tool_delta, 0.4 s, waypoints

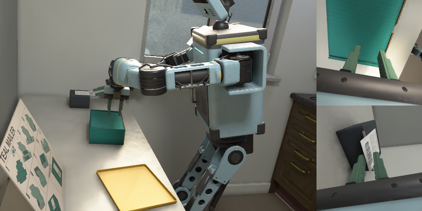R -300 552 1800, -92 29 -27, -28 -96 -8, 18. L -135 504 1368, -1 100 0, 98 1 18, 38. Base. Camera 636, 4 31 95, 99 -13 0

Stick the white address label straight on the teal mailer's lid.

R500502506500499501482 L486444495502500499482 B500500500
